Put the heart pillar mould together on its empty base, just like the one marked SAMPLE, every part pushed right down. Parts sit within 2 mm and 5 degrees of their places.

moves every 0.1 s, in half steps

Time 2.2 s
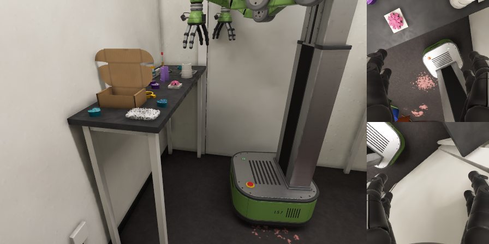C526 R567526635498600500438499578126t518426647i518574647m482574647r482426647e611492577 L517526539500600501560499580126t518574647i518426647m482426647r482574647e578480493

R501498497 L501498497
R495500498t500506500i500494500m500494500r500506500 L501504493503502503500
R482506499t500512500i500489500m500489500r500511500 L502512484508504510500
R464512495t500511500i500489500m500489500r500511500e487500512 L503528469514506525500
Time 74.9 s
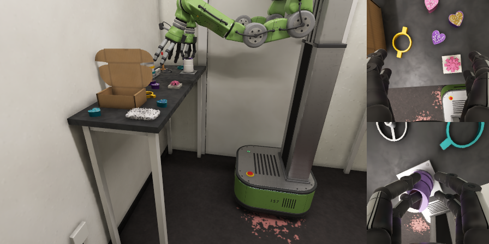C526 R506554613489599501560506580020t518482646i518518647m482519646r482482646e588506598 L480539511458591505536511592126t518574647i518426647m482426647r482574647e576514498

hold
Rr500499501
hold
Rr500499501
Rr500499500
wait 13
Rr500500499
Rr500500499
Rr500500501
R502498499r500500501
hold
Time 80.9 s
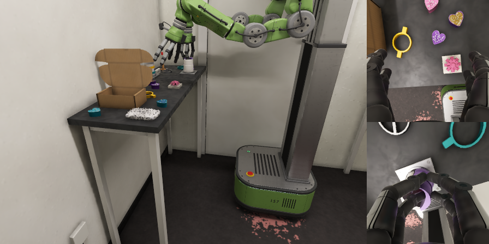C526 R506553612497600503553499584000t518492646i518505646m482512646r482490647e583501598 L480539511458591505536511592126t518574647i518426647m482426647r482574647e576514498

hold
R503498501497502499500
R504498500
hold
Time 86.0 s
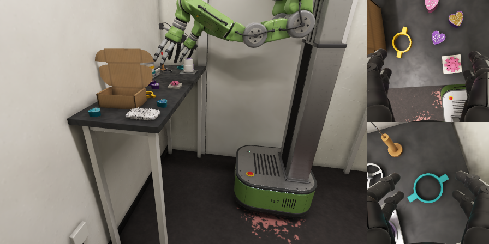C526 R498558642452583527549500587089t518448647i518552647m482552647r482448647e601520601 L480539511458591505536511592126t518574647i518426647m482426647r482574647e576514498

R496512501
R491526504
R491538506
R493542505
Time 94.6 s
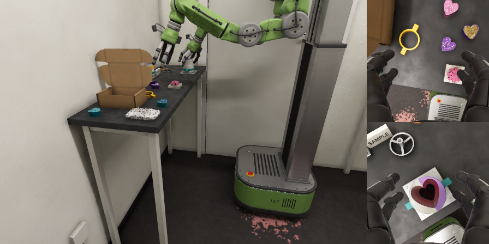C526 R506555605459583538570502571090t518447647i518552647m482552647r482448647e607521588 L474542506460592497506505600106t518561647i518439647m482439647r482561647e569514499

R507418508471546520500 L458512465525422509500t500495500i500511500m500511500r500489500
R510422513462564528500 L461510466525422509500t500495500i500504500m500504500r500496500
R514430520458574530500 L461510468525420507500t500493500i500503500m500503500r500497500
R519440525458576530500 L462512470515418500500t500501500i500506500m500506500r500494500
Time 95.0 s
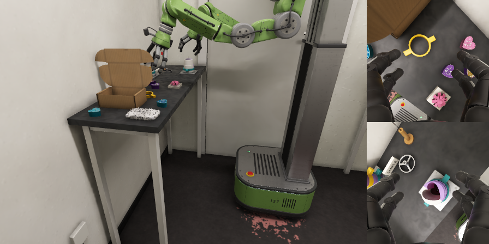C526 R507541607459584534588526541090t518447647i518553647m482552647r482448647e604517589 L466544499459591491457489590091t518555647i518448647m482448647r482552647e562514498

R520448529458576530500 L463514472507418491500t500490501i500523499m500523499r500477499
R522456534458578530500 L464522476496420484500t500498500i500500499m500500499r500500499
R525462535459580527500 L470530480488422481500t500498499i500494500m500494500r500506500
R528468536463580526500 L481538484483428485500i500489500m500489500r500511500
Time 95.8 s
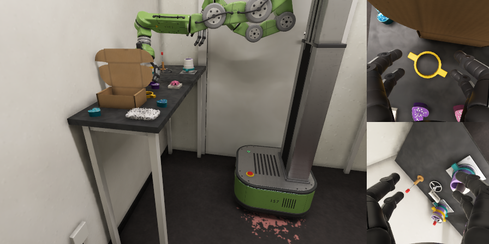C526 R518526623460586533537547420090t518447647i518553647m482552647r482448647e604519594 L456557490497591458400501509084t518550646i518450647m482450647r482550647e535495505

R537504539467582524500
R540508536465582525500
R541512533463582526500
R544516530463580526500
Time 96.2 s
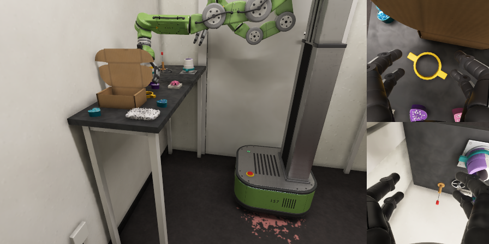C526 R526528630464587533476525406090t518447647i518553647m482552647r482448647e607522596 L456558490496591458400500508084t518550646i518450647m482450647r482550647e534495505

R547518526462580524500
R549518526460580525500 L504498500
R551518525460580525500e523520510
R555522523460580525500e532518504
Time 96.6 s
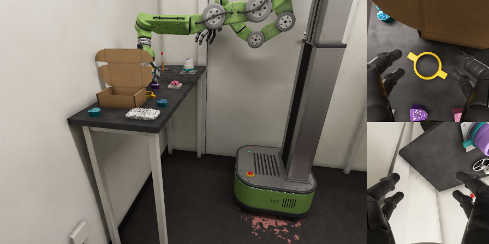C526 R535531635465589528430495429090t518447647i518553647m482552647r482448647e612527598 L456558490496591458400500508084t518550646i518450647m482450647r482550647e535496505

R558526522460578523500e540516499
R557530518463574521500e545514493
R551532514470564516500
R540530508480544510500
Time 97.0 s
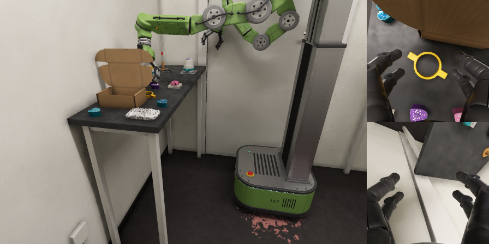C526 R547538640464591522407467486090t518447647i518553647m482552647r482448647e621531597 L456558490496591458400500508084t518550646i518450647m482450647r482550647e535496505

R525524503490524506500
R513514499496510501500
hold
hold
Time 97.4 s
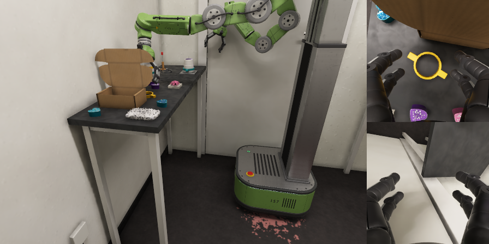C526 R551541640465591522407464498090t518447647i518553647m482552647r482448647e623534595 L456558490496591458400500508084t518550646i518450647m482450647r482550647e535496505

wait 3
L504498499
hold
hold
L503520497
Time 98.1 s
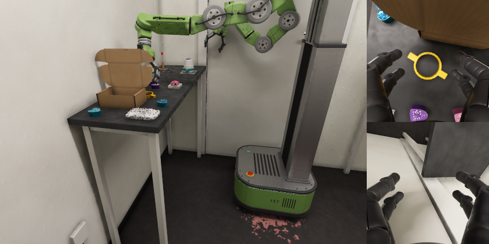C526 R551541640465591522407464498090t518447647i518553647m482552647r482448647e623534595 L456558490496591458400500508084t518550646i518450647m482450647r482550647e535496505

L502542495
L503554492
L501550493500498500500
L502538495
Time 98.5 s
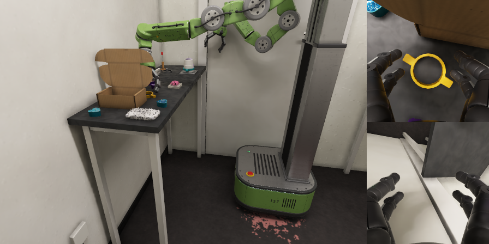C526 R551541640465591522407464498090t518447647i518553647m482552647r482448647e623534596 L456569488498591458400501507084t518550646i518450647m482450647r482550647e533497504

L503520497
L504508499
hold
hold
hold
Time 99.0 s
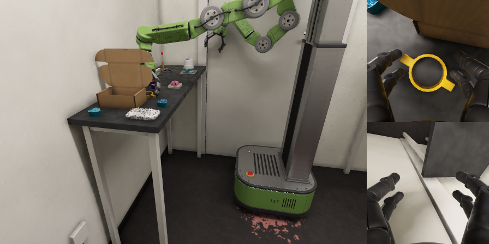C526 R551541640465591522407464498090t518447647i518553647m482552647r482448647e623534595 L456571488497591458400500507084t518550646i518450647m482450647r482550647e532497504

L504500499t500493500i500505500m500505500r500494500
Li500511500m500511500r500489500
L504500500i500505500m500505500
Lt500499500i500505500m500505500r500495500
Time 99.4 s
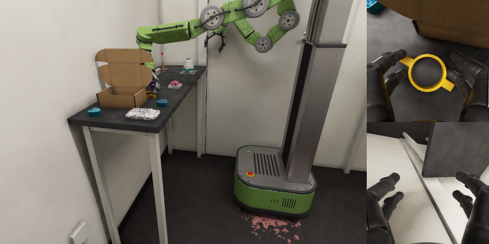C526 R551541640465591522407464498090t518447647i518553647m482552647r482448647e623534595 L455571488497591458400500507070t518543646i518458647m482457647r482542647e532497504

Li500503500m500504500r500497500
Lt500496500
Lt500495500i500507500m500508500r500492500
Lt500488498i500517497m500519497r500481497
Lt500483497i500525494m500528494r500472494
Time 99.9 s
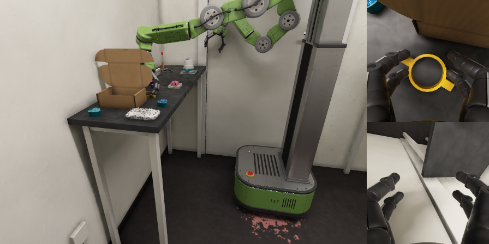C526 R551541640465591522407464498090t518447647i518553647m482552647r482448647e623534596 L456571488497591458400500507054t518537646i518467646m482459647r482540647e532496504

L504490499t500502500i500494500m500502500r500498500
L504476499500502500500t500508502
L504448500500506500500i500484503
L508424503500510500500m500504500
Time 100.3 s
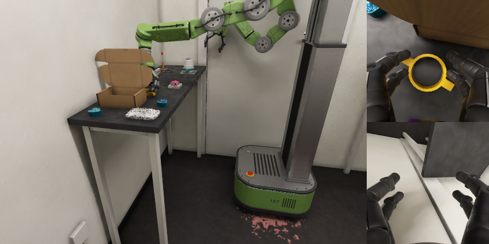C526 R550541640465591522407464498090t518447647i518553647m482552647r482448647e623534596 L455567488496591458400500509059t518538647i518463646m482458647r482541647e534498504

L512402513500516500500t500501500r500497500
Re498502501 L515392522499520498500m500505500r500496500e523476510
L523394542497522499500
L530404563497524499500m500505500r500495500
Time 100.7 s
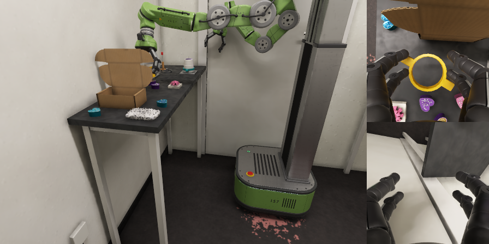C526 R551541640465591522407464498090t518447647i518553647m482552647r482448647e623534596 L458545493490591459403499523062t518539647i518461647m482459647r482541647e540496506

L541430587499528498500m500505500
L548452604499530498500m500506500r500494500
L554476612499530498500
L554488614499532498500r500493499
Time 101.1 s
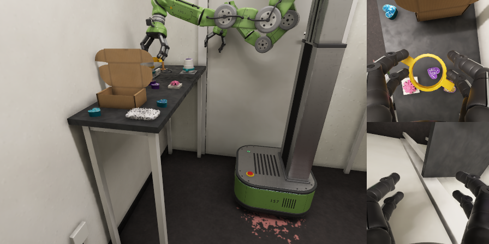C526 R551541640465591522407464498090t518447647i518553647m482552647r482448647e623534596 L465535511482590461409499541062t518539647i518461647m482459647r482541647e550496514

L554498614501534497500m500507499
L554500612501534497500r500493499
L554500612499532498500r500492499
L554500612499534498500m500508499
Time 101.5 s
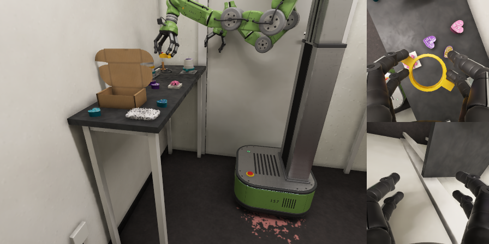C526 R551541640465591522407464498090t518447647i518553647m482552647r482448647e623534596 L477535538473590467423500564062t518539647i518461647m482459647r482541647e559499522

L554500612502534499500
L554500612502534499500
L553498610500532500500r500491499
L553498610502532499500m500509499
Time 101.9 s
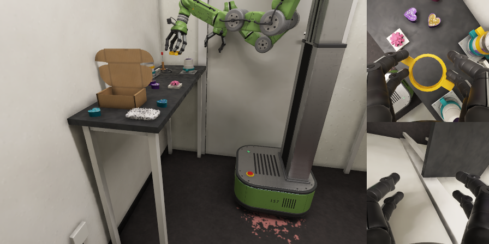C526 R551541640465591522407464498090t518447647i518553647m482552647r482448647e623534596 L488535562466590474441501581062t518539647i518461647m482459647r482541647e566500531

L553500610502530499500
L554502612502528499500r500490499
Re498502501 L553508610502526499500m500510499e519486546
L551518607502526499500
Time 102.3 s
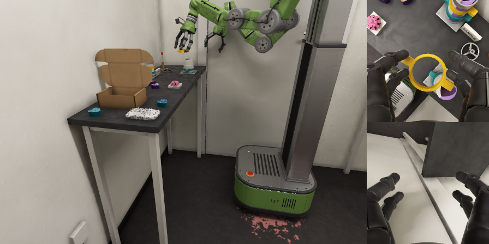C526 R551541640465591522407464498090t518447647i518553647m482552647r482448647e623534596 L497535584462591481457501590062t518539647i518461647m482459647r482541647e570498540

L542532589502522499500
L532546565503518501500m500511499r500489499
L519548536503512501500
R501498497 L507538512
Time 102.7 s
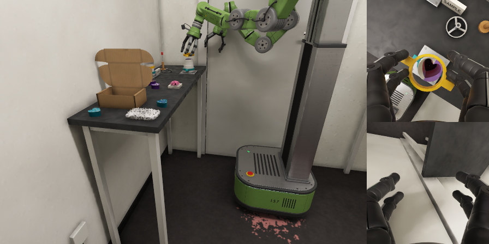C526 R551542640465591522407464498090t518447647i518553647m482552647r482448647e623534596 L505543601460591487471501596062t518539647i518461647m482459647r482541647e573500547

L502520499r500488499
Lm500512498
L501500497
L501498497500502500500r500488499
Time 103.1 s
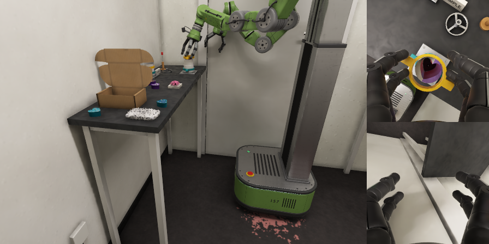C526 R551541640465591522407464498090t518447647i518553647m482552647r482448647e623534596 L505547602460591488471500596062t518539647i518461647m482460646r482541647e574501547

Lm500512499r500487499
hold
Lm500513499
Lr500487499
hold
L500500496r500486498
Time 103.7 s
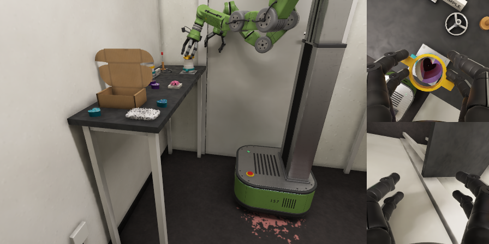C526 R551542640465591522407464498090t518447647i518553647m482552647r482448647e623534596 L505547602460591488472501596062t518539647i518461647m482460647r482540647e574501546

Lm500514498
L500498496
hold
Lr500485498
Lm500515498
L502500499
L501506502501498502500
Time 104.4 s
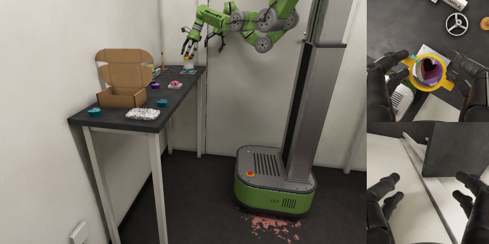C526 R551542640465591522407464498090t518447647i518553647m482552647r482448647e623534596 L505547602460591488472501596062t518539647i518461647m482460647r482540647e574502546

L500512504
L501518502501500502500m500516498r500484498
L502522499
L501528497
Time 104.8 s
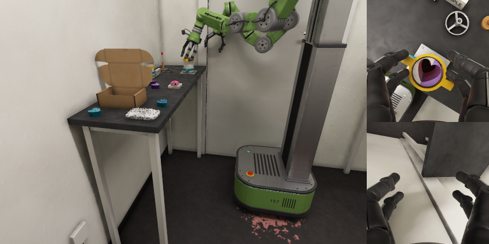C526 R551542640465591522407464498090t518447647i518553647m482552647r482448647e623534596 L505551603459590488472500596062t518539647i518461647m482460647r482540647e574503547

L501528497r500484497
L501524497m500517498
L501518497r500483497
L501512497
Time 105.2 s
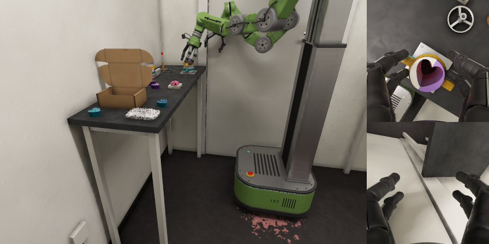C526 R551542640465591522407464498090t518447647i518553647m482552647r482448647e623534596 L505557603459590488472500596062t518539647i518461647m482460647r482540646e574506546

L503508497
hold
Lm500518498
L501502497m500518497
hold
Lt500505500i500495500m500514498r500488498
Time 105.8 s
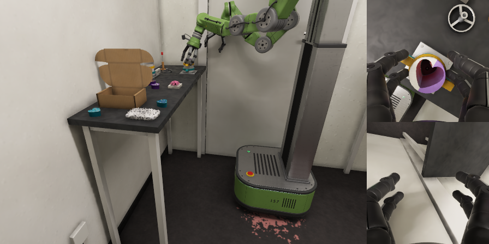C526 R551541640465591522407464498090t518447647i518553647m482552647r482448647e623534596 L505557603459590488472500596062t518539647i518461647m482460646r482540646e574506546

L501498497t500510500i500489500m500507500r500494500
Lt500510500i500489500m500504500r500497500
Lm500502501r500499501
Lt500503500m500501500r500501500
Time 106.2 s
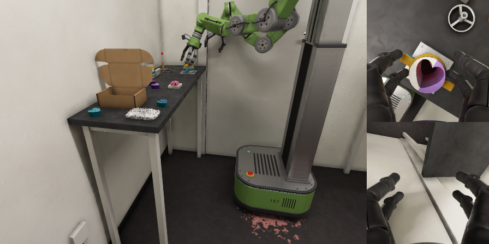C526 R551542640465591522407464498090t518447647i518553647m482552647r482448647e623534596 L505557603459590488472500596084t518550647i518450647m482458647r482542647e574506546

Lm500499500r500502500
Lm500498500r500503500
Lm500496500r500505500
Lm500493500r500506500
Lm500493500r500506500
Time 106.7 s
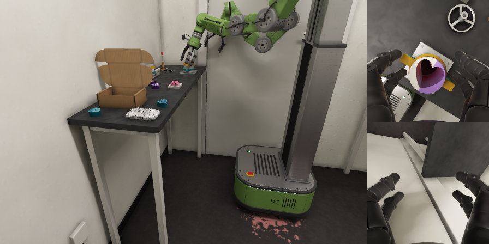C526 R551542640465591522407464498090t518447647i518553647m482552647r482448647e623534596 L505558603459590488472500596085t518550647i518450647m482453647r482548647e574506546

hold
hold
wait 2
Rt500504500i500496500m500496500r500504500 L501486497
Rt500506500i500495500r500505500 L501472497
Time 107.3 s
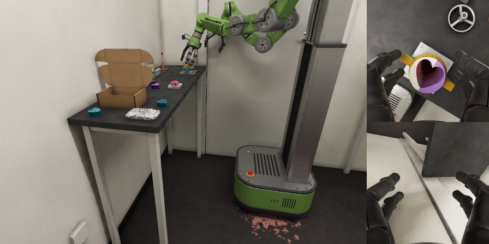C526 R551542640465591522407464498088t518448647i518552647m482552647r482448646e623534596 L505557603459590488472500596085t518550647i518450647m482450647r482550647e574506546

Rt500512499i500485500m500486500r500515500 L503452497504498500500
R499498496500498500500t500499500i500499500m500499500r500501500 L504440490511496500500
R489500494504488499500t500504500i500491500m500491500r500509500 L509438468525494498500
R475502491509474496500t500496500i500506500m500505500r500494500 L513448445540492499500
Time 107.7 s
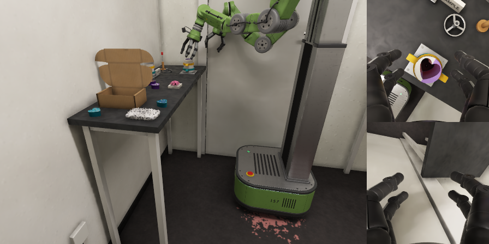C526 R550542640464591521407465495074t518454647i518544647m482544647r482456647e622534596 L506546601459591496470491595085t518550647i518450647m482450647r482550647e575506542

R457504485515456494500i500505500r500495500 L519474423551488499500
R444504479520438492500 L524498409558486498500
R440504479527426491500 L528510398549482498500
R438504480531418492500 L530514393533476496500
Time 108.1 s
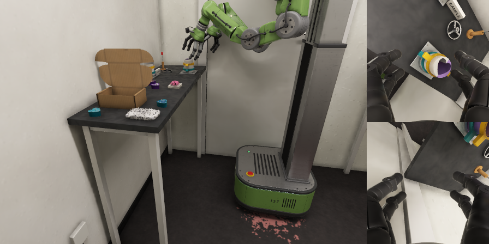C526 R539543636461590519416474453080t518452647i518548647m482548647r482452647e617534598 L510543584458587526461457581085t518551647i518450647m482450647r482550647e586522518

R439502481534414493500 L530518393518472491500
R441500483537414496500 L530518393506470489500
R446498483540414497500 L530518397504472490500
R448498482542414498500 L527516407509478494500
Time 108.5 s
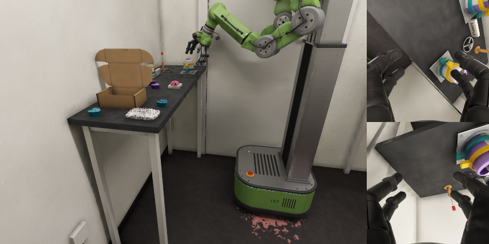C526 R526543633455588516460496408081t518452647i518548647m482548647r482452647e612533598 L517546562458587526443452567085t518551647i518449647m482450647r482550647e597528504

R448494482542416498500 L522514426509484496500
R448492484545418499500 L516510448508490499500
R451494485547418498500 L508506471
R451496485548418496500
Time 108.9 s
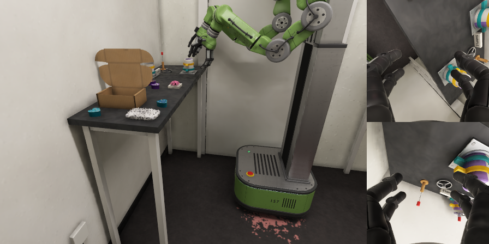C526 R514542629447584514519528406081t518452647i518548647m482548647r482452647e608532599 L520548550456586528438449560085t518551647i518449647m482450647r482550647e605530497

R453496484549420493500
R452496483549420493500 L502500499
R451498481548420491500
R451498481548420490500
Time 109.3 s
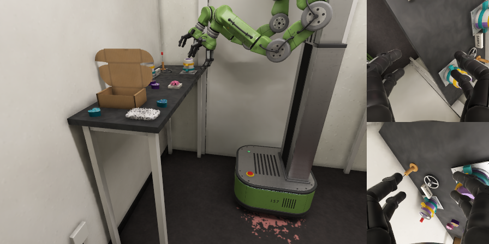C526 R503542626445583511567552447081t518452647i518548647m482548647r482452647e602529599 L520548550457586528438449560085t518551647i518449647m482450647r482550647e605530497

R451498481549420487500
R451502481548420485500
R449504480546420486500
R449506481543420485500
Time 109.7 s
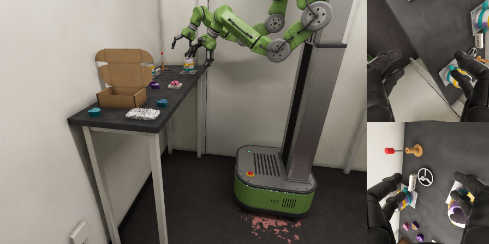C526 R494543622448585509585552504081t518452647i518548647m482548647r482452647e592524600 L520548550457586527438449560085t518551647i518449647m482450647r482550647e605530497

R449508480543418485500
R449512480542418485500
R446520478542418485500
R446526478540416488500
